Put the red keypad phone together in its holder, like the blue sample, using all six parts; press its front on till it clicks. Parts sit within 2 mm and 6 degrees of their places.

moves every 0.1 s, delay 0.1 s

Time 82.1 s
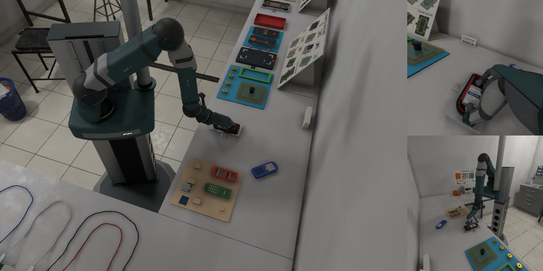C553 R528766468516590541594498467033t515514610i515580611m506543570e476634450

R505468490500503499500t500499500m500500501
R510466480501506499500t500502499m500500502
R517476468502510500500m500500503
R522489459503512499500
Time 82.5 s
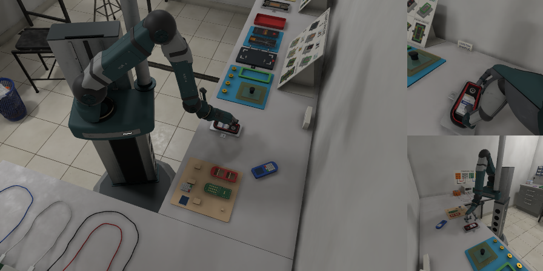C553 R530755464518589541593498464035t515512611i515580611m506543571e470625447

R524497455503513499500m500500502
R524498453503513499500
R524497453503513499500
R524498452503513498500
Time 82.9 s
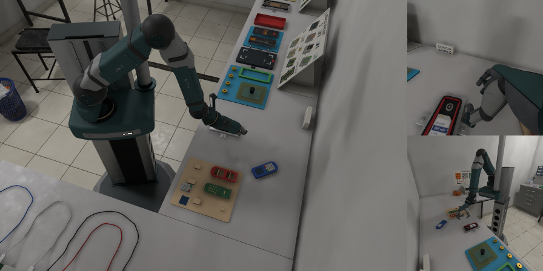C553 R541752445527587541584499446034t515513610i515580611m506543574e471626436

R524499453503512498500
R522499455502511498500
R518498462502509498500
R513498471501507499500
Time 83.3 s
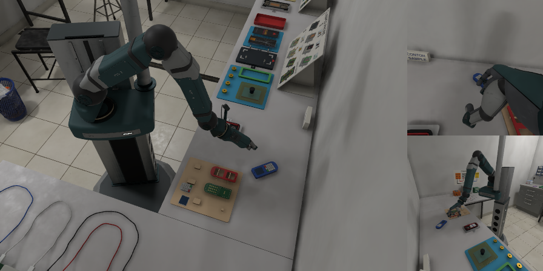C553 R550751430535585540575500434034t515513610i515580611m506543574e472628429

R508499483
hold
hold
hold
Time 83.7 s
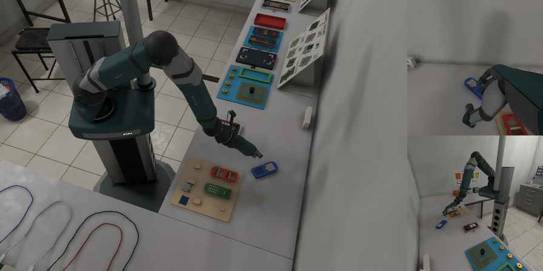C553 R554751422538584539571500430034t515513610i515580611m506543574e473630426

R499499499 B500500499
B496500493
B489500480
R500500500 B480501464
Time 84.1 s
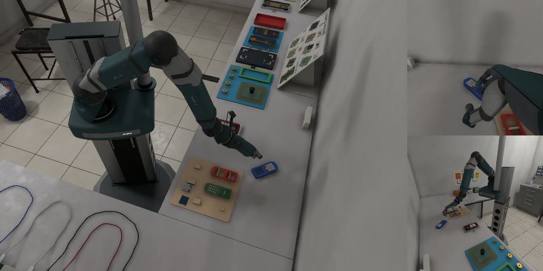C553 R553751420539584538570500428034t515513610i515580611m506543574e472629426

R499500500 B472501449
R499500499 B466502438
B461503429
R500500499 B458503423
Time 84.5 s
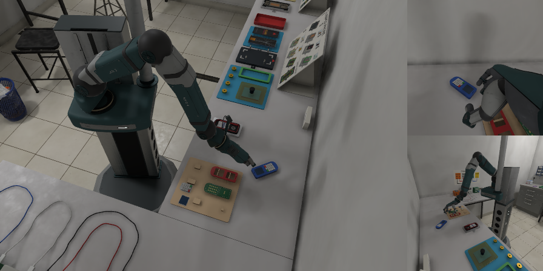C553 R547751411543584532559500419034t515513610i515580611m506543574e468629428

B456503421
B456503421
B458503424
B461503431
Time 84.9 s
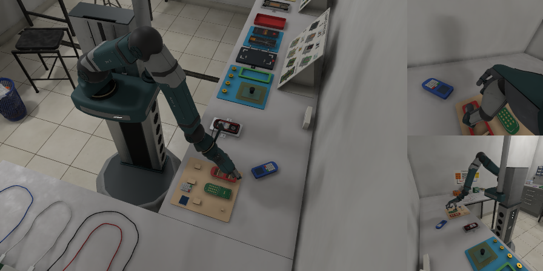C553 R534751398549584521540500408034t515513610i515580611m506543574e461630431

B467502442
R500500500 B474502455
B482501468
R500500500 B490501483
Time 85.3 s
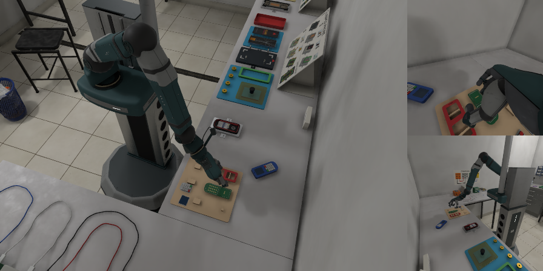C553 R524751391552584513525500403034t515513610i515580611m506543574e457630436

R501500501 B494501496
B489501504
B477500507
B465500510
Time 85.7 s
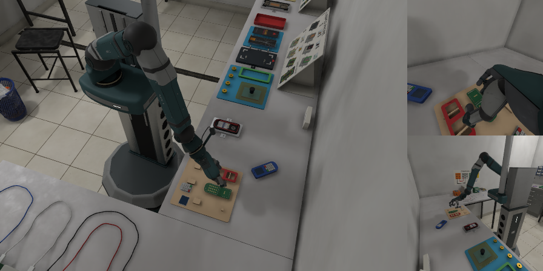C553 R524751393553584513524500403034t515513610i515580611m506543574e457630438

B455500512
R499499500 B446500514
B438500516
B433499517
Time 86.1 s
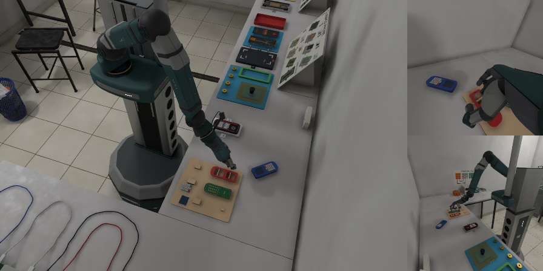C553 R537751418552584515527500404034t515513610i515580611m506543574e469629462

B430499518
B429499518
B431499516
B434499516
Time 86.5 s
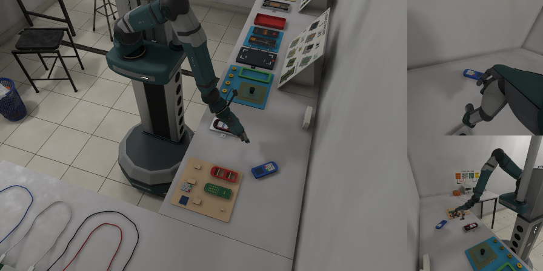C553 R551751446551584517531500405034t515513610i515580611m506543574e479629483

B440499514
B447499513
R500500500 B457500510
B467500507
